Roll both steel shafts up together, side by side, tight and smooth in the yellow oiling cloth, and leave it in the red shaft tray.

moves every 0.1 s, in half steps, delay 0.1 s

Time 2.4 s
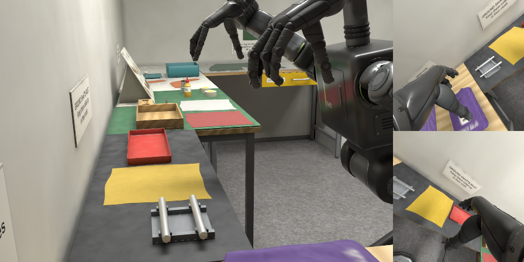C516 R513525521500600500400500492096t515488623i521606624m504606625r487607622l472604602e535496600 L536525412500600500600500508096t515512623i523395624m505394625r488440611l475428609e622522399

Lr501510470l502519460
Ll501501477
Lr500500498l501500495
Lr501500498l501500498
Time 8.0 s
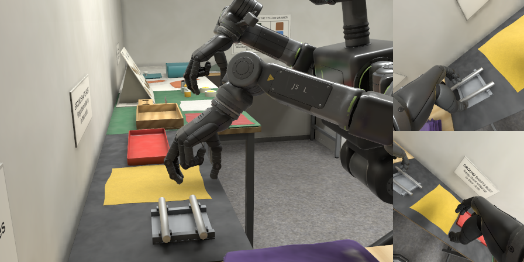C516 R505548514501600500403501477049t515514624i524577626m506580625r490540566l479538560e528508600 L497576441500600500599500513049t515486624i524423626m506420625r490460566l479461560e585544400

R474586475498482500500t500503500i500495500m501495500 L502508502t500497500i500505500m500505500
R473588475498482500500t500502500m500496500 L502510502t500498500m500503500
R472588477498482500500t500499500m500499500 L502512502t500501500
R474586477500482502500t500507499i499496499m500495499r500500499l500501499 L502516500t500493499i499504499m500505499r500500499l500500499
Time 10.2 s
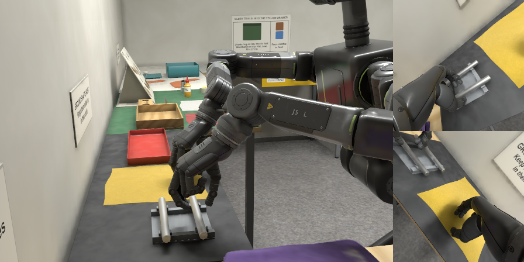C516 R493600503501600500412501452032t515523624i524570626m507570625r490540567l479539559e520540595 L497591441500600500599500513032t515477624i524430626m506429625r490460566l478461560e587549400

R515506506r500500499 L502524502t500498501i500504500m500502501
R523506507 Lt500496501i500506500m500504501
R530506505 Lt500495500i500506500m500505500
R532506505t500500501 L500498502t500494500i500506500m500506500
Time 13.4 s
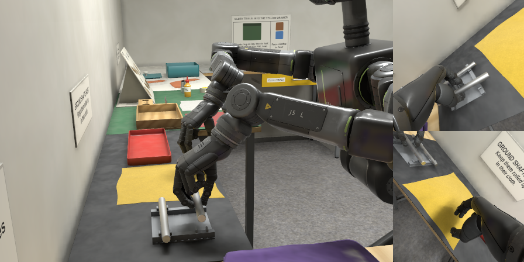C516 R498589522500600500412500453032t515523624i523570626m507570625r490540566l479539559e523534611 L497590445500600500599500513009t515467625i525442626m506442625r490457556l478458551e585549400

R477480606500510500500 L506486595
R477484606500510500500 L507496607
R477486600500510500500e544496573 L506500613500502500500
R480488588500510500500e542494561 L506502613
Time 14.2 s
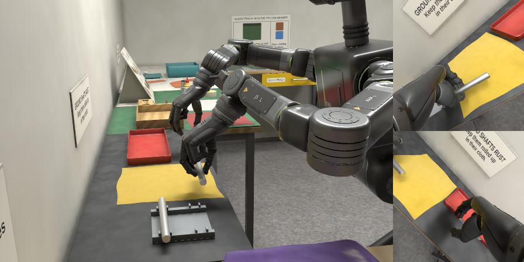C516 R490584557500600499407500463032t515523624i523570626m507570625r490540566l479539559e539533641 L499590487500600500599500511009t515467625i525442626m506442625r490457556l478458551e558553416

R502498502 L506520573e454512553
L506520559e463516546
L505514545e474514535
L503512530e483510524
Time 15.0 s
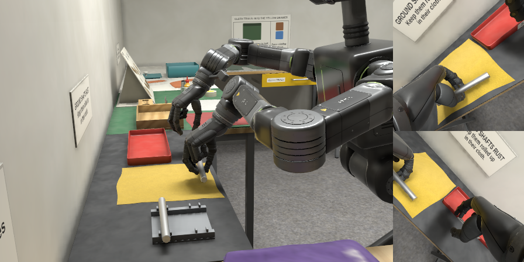C516 R489584558500600500407500464032t515523624i523570626m507570625r490540566l479539559e540532642 L499596504500600500599500510009t515467625i525442626m506442625r490457556l478458551e545556431

hold
hold
Lt504479492i497513495
R502496498 L502498498
R502496496 L502498496
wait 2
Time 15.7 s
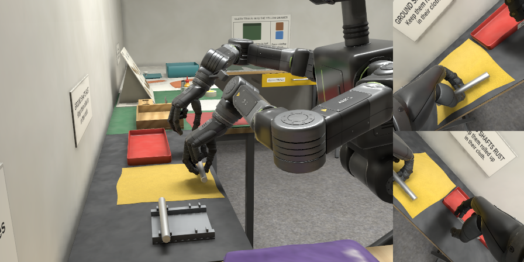C516 R489584557500600500407500464032t515523624i523570626m507570625r490540566l479539559e540532641 L500597504500600500599500510009t516466624i525443626m506442625r490457556l478458551e545557430

R502498500
hold
L502498500
L500504500500496500500
L498510500500492500500
L498514500500492500500
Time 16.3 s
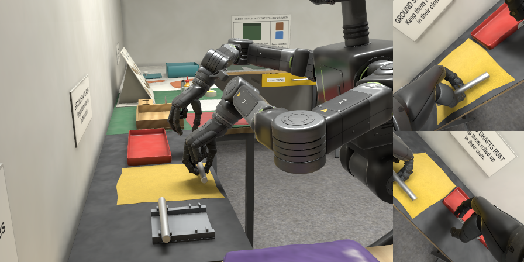C516 R489584557500600500407500464032t515523624i523570626m507570625r490540566l479539559e539532641 L499597504500600500599500511009t516466624i525443626m506442625r490457556l478458551e545557431

L498514500500494500500
L498510500500496500500
L500506500t503484495i497510496m500507497
Lt501495499i499503499m500502499
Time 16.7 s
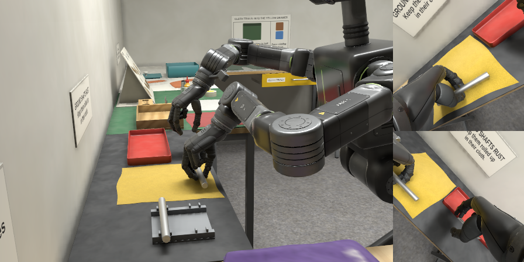C516 R489584557500600500407500464032t515523624i523570626m507570625r490540566l479539559e539532641 L499601504501600500599499516009t516466624i525443626m506442625r490457556l478458551e545559432

Lt500501500i500499500m500499500
Li501498500
Lt500501500i500498500m500498500
Lt500502500i500497500m500498500
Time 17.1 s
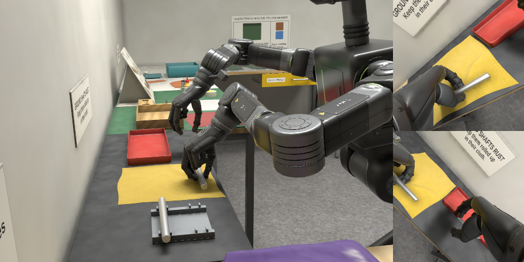C516 R490584557500600500407500464032t515523624i523570626m507570625r490540566l479539559e539532641 L499601504500600500599500516012t516469625i525442626m507440626r490457556l478458551e545559432

Lt500505500i500492500m500495500r500501502l500501501
Li500491500m500494500r500503503
Lt500505500i499492500m500496500r500502506l501502505
Lt499503500r500501504l500501503
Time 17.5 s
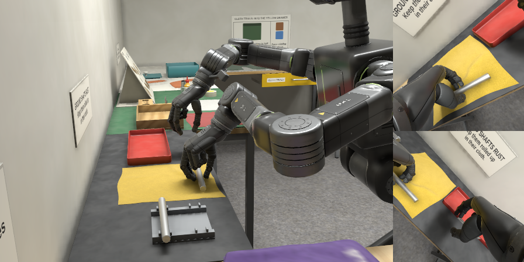C516 R489584557500600500407500464032t515523624i523570626m507570625r490540566l479539559e539532641 L499601504500600500599500516020t516471624i524436625m507436625r490459557l478459551e545559432

Lr500500503l501501506
Lr500500502
Lt500496499i499500500m500502499r500500504l501501504
Lt501489497i500504499m499505498r500499501l501500500
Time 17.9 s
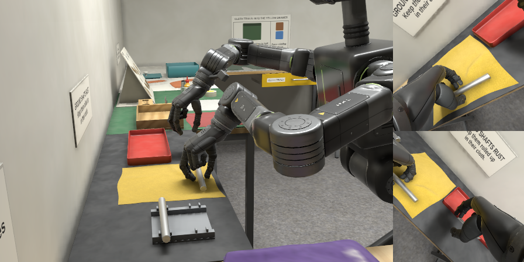C516 R489584557500600500407500464032t515523624i523570626m507570625r490540566l479539559e539532641 L499601504500600500599500516024t515473624i523433625m507434625r490460562l479460558e545559432

Lt501483495i500507498m499508497r500499498l500500497
Lt501483495i500508498m500507498r500500497l500500497
Lt501490497i499503499m500505498r500500497l500500498
Lt500493498r500500497l501499498
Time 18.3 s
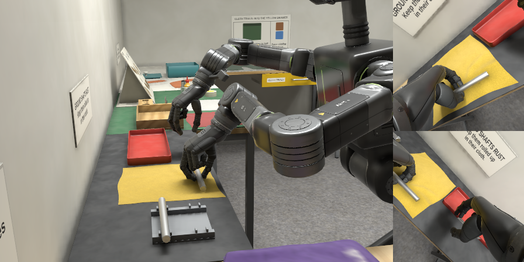C516 R489584557500600500407500464032t515523624i523570626m507570625r490540566l479539559e539532641 L499601504501600500599499516011t516464622i523437624m506437624r490459562l479461556e545559432

Lt500495499i500502500m500504499l501499498
Lt500498500i500501501m500503500r499500497l500499498
L500496500t499500500i500499501m500502500r499499498l500500498
L502492500t499500500l500499499
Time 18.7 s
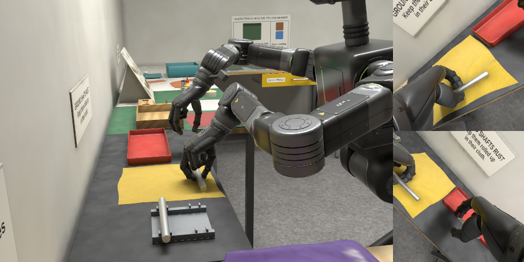C516 R489584557500600500407500464032t515523624i523570626m507570625r490540566l479539559e539532641 L499601504501600500599500516012t516464623i523437625m506437625r490459559l479460554e545559432

L502482496t499501501r500499501
L501472492m500501500r500500502l500500502
L496462479t500501500i501500500r500500503l500501502
L490456461t500506501i501499501m500496501r500501507l501502506
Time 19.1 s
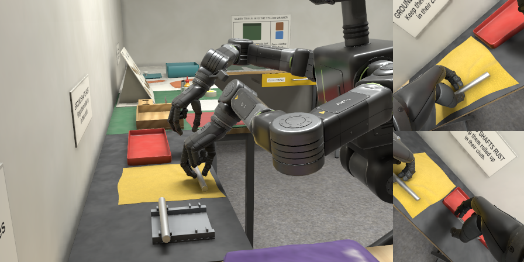C516 R489584557500600500407500464032t515523624i523570626m507570625r490540566l479539559e539532641 L499598504501600500599499516014t515466624i523436625m506438625r490459559l479459553e545558431

L484456438t500508500i501496500m500494500l501502505
L477460417t500509500i500494500m500492500e542472442
L473468399500502500500t500506500m500495500l500500501e555474435
L470476388e563482434
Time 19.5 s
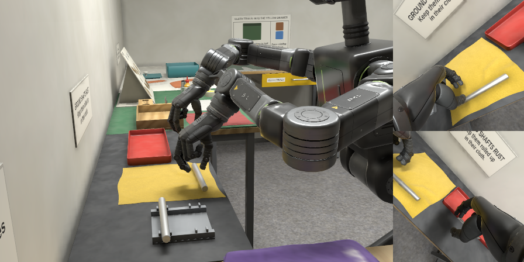C516 R489584557500600500407500464032t515523624i523570626m507570625r490540566l479539559e539532641 L495590492501600500599499516026t515473624i524432625m506432625r490460565l479461559e550553424

L470486384500502502500e564490443
L468494382500502502500e562494450
L469498380500502500500e559494458
L468500384500502500500
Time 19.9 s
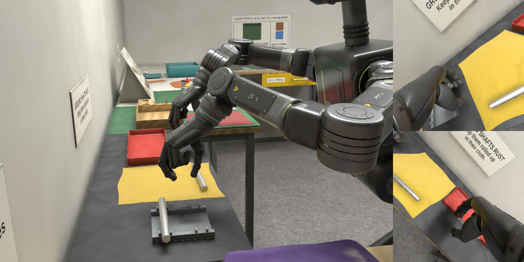C516 R489584557500600500407500464032t515523624i523570626m507570625r490540566l479539559e539533641 L489587469500600500599500514032t515477624i524430625m506430625r490460566l479461560e563550411

L471500390
L476502407500502502500
L480500425
L487498448
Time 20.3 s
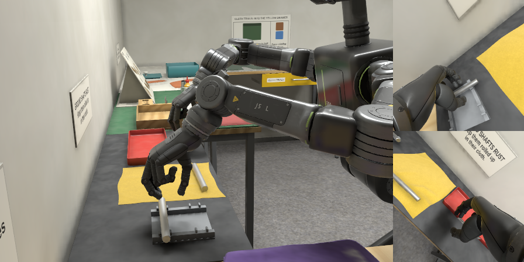C516 R490584557500600500407500464032t515523624i523570626m507570625r490540566l479539559e539532641 L482587446500600500599500513032t515477624i524430625m506430625r490460566l479461560e572549406

L493496471
L497496490
L500498498
hold
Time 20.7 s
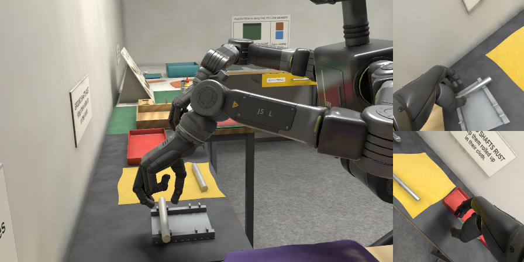C516 R489584557500600500407500464032t515523624i523570626m507570625r490540566l479539559e539532641 L480588439500600500599500512032t515477624i524430625m506430625r490460566l479461560e574549405

hold
hold
hold
L502496502
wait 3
L502506502
L502518502
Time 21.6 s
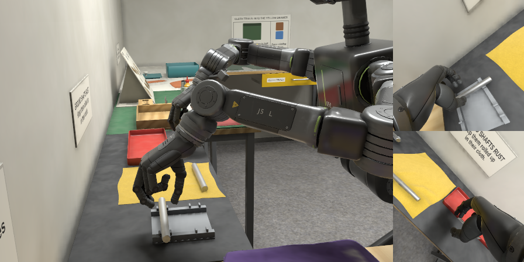C516 R489584557500600500407500464032t515523624i523570626m507570625r490540566l479539559e539532641 L480588439500600500599500512032t515477624i524430625m506430625r490460566l479461560e574550405

L502532502
L502540502
L502536502
L502526502
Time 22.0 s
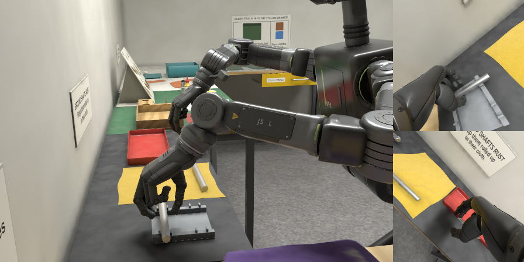C516 R489584557500600500407500464032t515523624i523570626m507570625r490540566l479539559e539532641 L480595439500600500599500512032t515477624i524430625m506430625r490460566l479461560e574552405

L502512502
hold
hold
L502496502t500497500i500503500m500502500
Lt500495500i500505500m500505500
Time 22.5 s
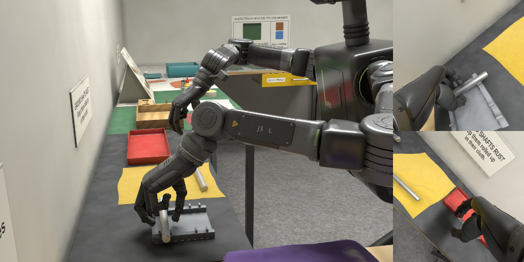C516 R489584557500600500407500464032t515523624i523570626m507570625r490540566l479539559e539532641 L480597439500600500599500512032t515477624i524430625m506430625r490460566l479461560e575553405

Lt500495500i500505500
Lt500496500i500505500m500505500
Lt500496500i500505500m500505500
Lt500496500i500505500m500505500
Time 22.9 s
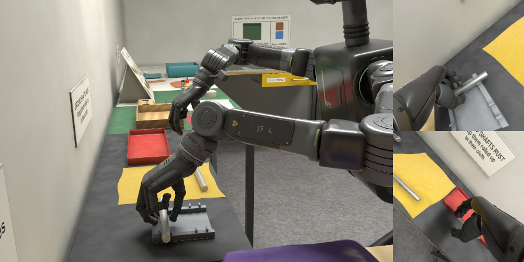C516 R489584557500600500407500464032t515523624i523570626m507570625r490540566l479539559e539532641 L480597439500600500599500512021t515471624i524435625m506435625r490460566l479461560e575553405

Lt500496500i500505500m500505500
Lt500496500i500505500m500505500
Lt500497499i500502499m500501499
Lt501490497i499505498m500504498r500500498l500500498
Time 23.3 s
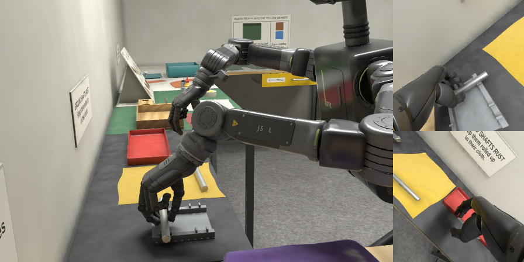C516 R489584557500600500407500464032t515523624i523570626m507570625r490540566l479539559e539532641 L480597439500600500599500512013t515468625i524440626m506440626r490460566l479461560e575553405

Lt502482494i498508497m499507496r500500497l501500497
Lt502481493i498509497m499509496r500500497
Lt502481493i498510496m499510495r500500497l501499497
Lm500510496r500500497
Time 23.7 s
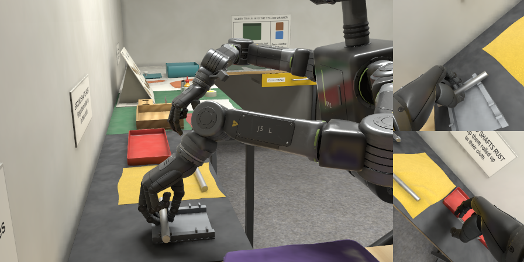C516 R489584557500600500407500464032t515523624i523570626m507570625r490540566l479539559e539532641 L480598439500600500599500512010t515466624i524441625m506440625r490460563l479461557e575553405

Lt502482494r500500497l500500498
Lr500500497l500500498
hold
Lr500499497l500499498
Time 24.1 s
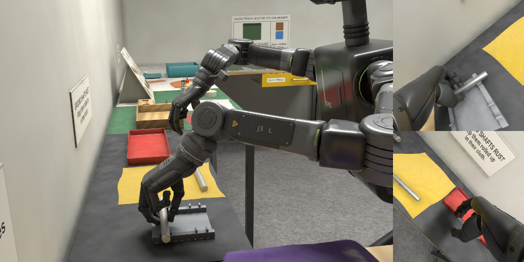C516 R489584557500600500407500464032t515523624i523570626m507570625r490540566l479539559e539532641 L480598439500600500599500512010t515466624i524441625m507441625r490460559l479460554e575553405

L502494500
L502490500
L502480502r499499499l500499499e496488500
L501468506
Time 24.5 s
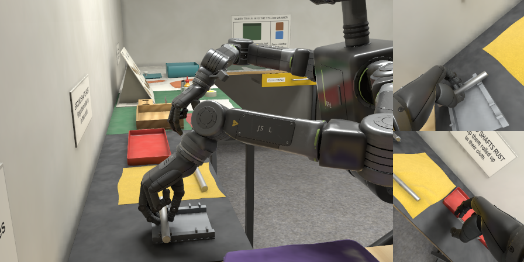C516 R489584557500600500407500464032t515523624i523570626m507570625r490540566l479539559e539532641 L480597439500600500599500512010t515466624i524441625m507441625r490459557l478459552e575553405

L504462515
L507460531r500499499
L508464553
L512474576
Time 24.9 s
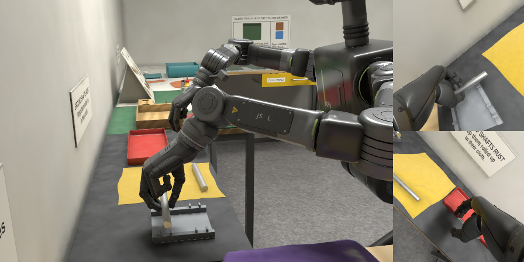C516 R489584557500600500407500464032t515523624i523570626m507570625r490540566l479539559e539533641 L481590443500600500599500513010t515466624i524441625m507441625r490458556l478459551e574550405

L516486594
L519494609
L518498615e444502538
L518502617500502498500e441502544
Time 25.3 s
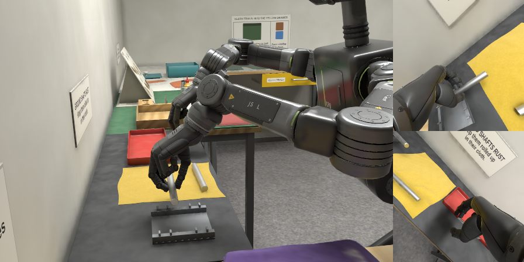C516 R489584557500600500407500464032t515523624i523570626m507570625r490540566l479539559e539533641 L484588463500600500599500512010t515466624i524441625m507441625r490458556l478459551e566551409

L518504613e440504550
L519506607e442510552
L518510598e446512553
L517514590e452512553
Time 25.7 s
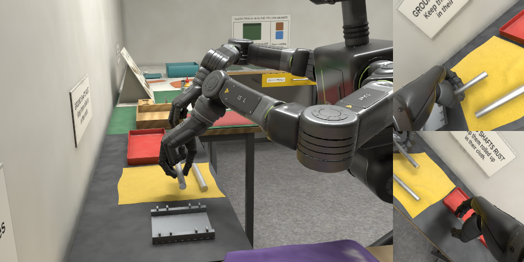C516 R489584557500600500407500464032t515523624i523570626m507570625r490540566l479539559e539532641 L487590485500600500599500512010t515466624i524441625m507441625r490457556l478459551e554552419

L514514578
L511514564
L509514547
L507508531
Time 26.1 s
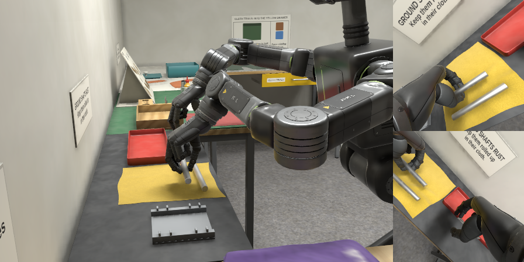C516 R489584557500600500407500464032t515523624i523570626m507570625r490540566l479539559e539532641 L489594500500600500599500512010t515466624i524441625m507441625r490457556l478459551e546555429

L506502517
L503498506
hold
hold
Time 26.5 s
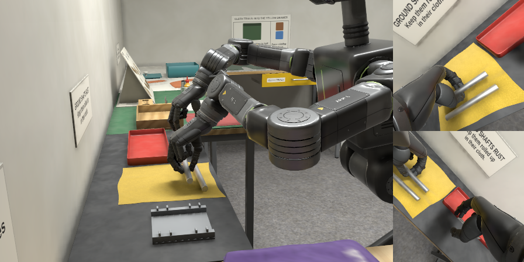C516 R489584557500600500407500464032t515523624i523570626m507570625r490540566l479539559e539532641 L490595503501600500599499512010t515466624i524441625m507441625r490457556l478459551e544556433

hold
hold
hold
L502496498
hold
L500496498
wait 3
L500506504
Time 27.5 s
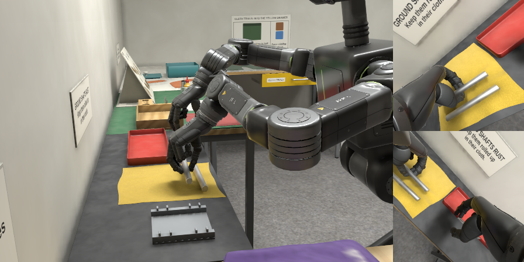C516 R489584557500600500407500464032t515523624i523570626m507570625r490540566l479539559e539532641 L490595503501600500599499512010t515466624i524441625m507441625r490457556l478459551e544556433

L497516508500498500500
L497522508
L500520504
L502514500
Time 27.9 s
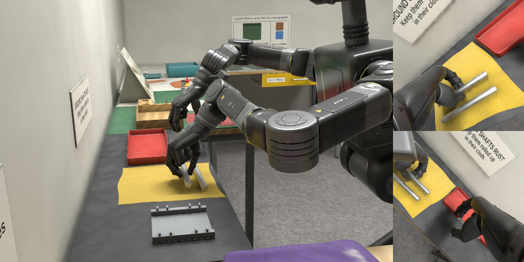C516 R489584557500600500407500464032t515523624i523570626m507570625r490540566l479539559e539532641 L489599505501600500599499512010t515466624i524441625m507441625r490457556l478459551e543558434

L502508498t501486495i499507498m499508496
L502502498t500495499i500502500m500503499
Lt500501500i500499500m500499500
Lt500501500
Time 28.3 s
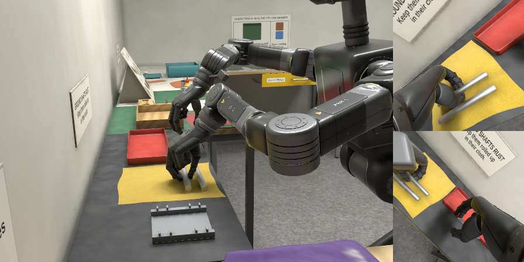C516 R490584557500600500407500464032t515523624i523570626m507570625r490540566l479539559e539532641 L489601504500600500599500512012t515468624i524441625m506441625r490457556l478459551e543559434

Lt500501500i500498500m500498500
Lt500501500i500497500m500497500
Li500497500
Lt500501499i500497500
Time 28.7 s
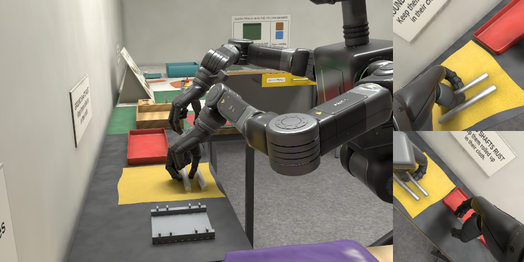C516 R489584557500600500407500464032t515523624i523570626m507570625r490540566l479539559e539532641 L489601504501600500599499512016t515469624i524439625m506438625r490457556l478459551e543559434

hold
Li500498500m500497500r500500501l500500501
Lr500500503
Lt500500501i500498501r500501504l501502505
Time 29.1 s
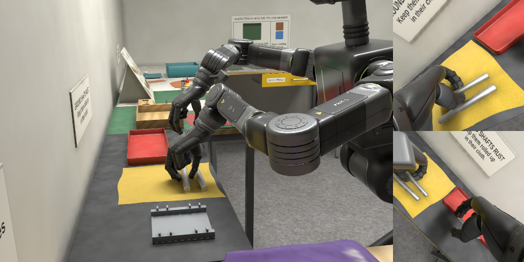C516 R489584557500600500407500464032t515523624i523570626m507570625r490540566l479539559e539532641 L489601504501600500599499512018t515470623i523437625m506436625r490458556l478459552e543559434

Li500498501r500502507l500501503
Lr500500504l501502504
L502496500m500501500r500499503l501502503
L502490500r500500502l501501503
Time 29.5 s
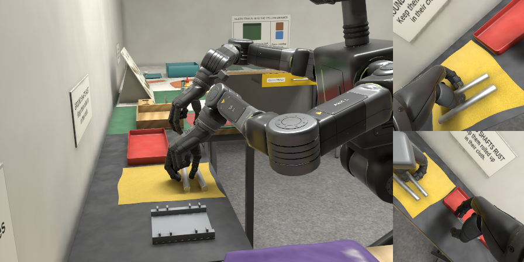C516 R489584557500600500407500464032t515523624i523570626m507570625r490540566l479539559e539532641 L489601504501600500599499512019t515470624i523436625m506435625r490459563l478461556e543559434

L502482498i501498500r500501503
L505474494i501500500
R502498498 L512470483i500501500l500499501e506480485
R502498496500502500500 L521470472500502500500
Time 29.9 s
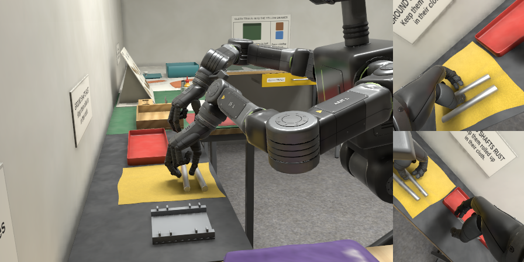C516 R489584557500600500407500464032t515523624i523570626m507570625r490540566l479539559e539532641 L489597504501600500599499512020t515470624i524435626m506436625r490459566l479461559e543558434

R507502487 L531476457500504500500t500506500i500495500m500494500l500500501
R511506475500504500500 L538484444500506500500t500507500i500494500
R516512460500508500500 L543492434500506500500
R522516446500510500500 L548498429500506500500
